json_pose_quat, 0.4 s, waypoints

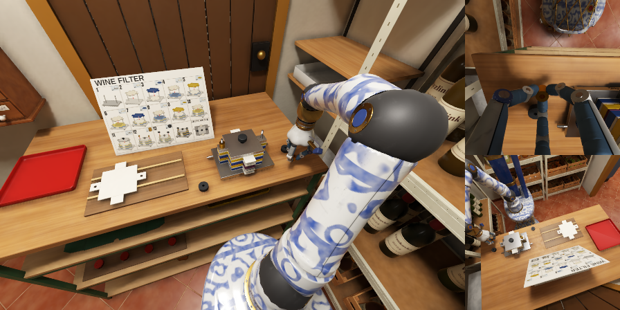R 416 -227 54, -1 1 -100, 45 89 0, 15, tips 0 -15 146, 13 8 146, -13 8 146. Base. Camera 16 129 593, 65 -18 -74, -27 -96 0
{"arm": {"position": [0.416, -0.227, 0.054], "rotation": [0.007, -0.233, -0.973, -0.003], "gripper": 0.015, "thumb": [0.000, -0.015, 0.146], "index": [0.013, 0.008, 0.146], "middle": [-0.013, 0.008, 0.146]}, "base": [0.000, 0.000, 0.000]}

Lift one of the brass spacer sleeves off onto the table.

{"arm": {"position": [0.416, -0.228, 0.018], "rotation": [0.003, -0.241, -0.971, 0.000], "gripper": 0.001, "thumb": [0.000, -0.012, 0.144], "index": [0.009, 0.006, 0.144], "middle": [-0.010, 0.005, 0.144]}}
